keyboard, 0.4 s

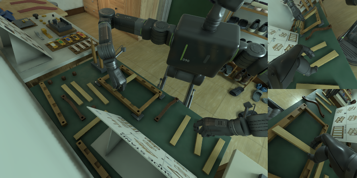R -53 583 528, -18 97 16, 72 24 -65, 21, tips 15 28 124, 23 64 125, 6 63 126, -10 43 56, -22 42 51. L 364 583 264, 0 100 0, 90 0 -44, 36, tips 15 -21 124, 24 -73 125, 7 -73 125, -10 -41 66, -22 -39 60. Base. Camera 635, 5 75 66, 100 -7 0

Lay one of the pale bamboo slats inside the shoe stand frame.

R> d3 f4 s1 l1 x15
